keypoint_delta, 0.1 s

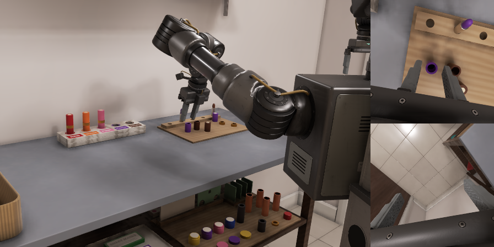R 689 197 1475, 0 100 0, -98 0 -17, 110. L 30 391 1400, -19 96 23, 78 0 63, 38. Base. Camera 460, 1 29 96, 100 -5 0

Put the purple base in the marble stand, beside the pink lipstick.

R500500500 L500506500 B500500500
